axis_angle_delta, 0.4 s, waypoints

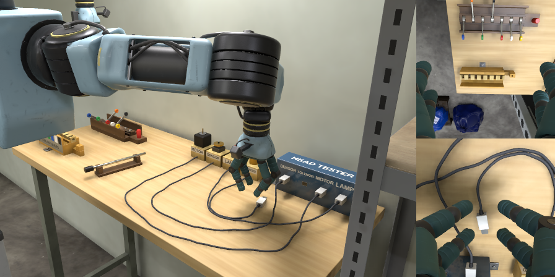R 412 -357 67, 0 0 -100, -6 100 0, 26, tips 19 -21 131, 19 21 131, -19 21 131, -19 -21 131. L 459 355 312, 0 0 -100, 0 -100 0, 112, tips 19 66 131, 19 -66 131, -19 -66 131, -19 66 131. Base. Camera -253 -794 496, 70 61 -37, 66 -75 0

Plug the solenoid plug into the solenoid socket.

right position: 1.3 -0.7 -4.0; rotation: 0.01 0.00 1.00 7.3; gripper: 2.6; thumb: 0.0 0.0 0.0; index: 0.0 0.0 0.0; middle: 0.0 0.0 0.0; ring: 0.0 0.0 0.0
left position: 0.0 0.0 0.0
base: 0.0 0.0 0.0
